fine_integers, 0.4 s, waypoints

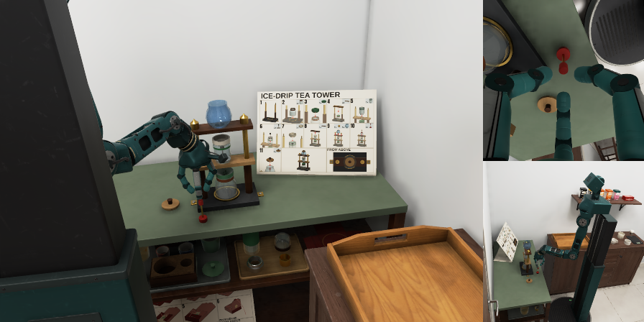R 363 -202 113, 0 0 -100, -55 84 1, 31, tips 0 -24 152, 21 12 152, -21 12 152. Base. Camera -653 -285 743, 88 -4 -47, -9 -99 -7
36325,-20209,11267,8941,-30096,-89,3124,0,-2421,15228,2053,1185,15211,-2065,1192,15188,0,0,0

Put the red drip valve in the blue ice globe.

36304,-20225,11044,8950,-30122,-21,3138,0,-2296,15266,2011,1174,15194,-2056,1172,15222,-11,0,6
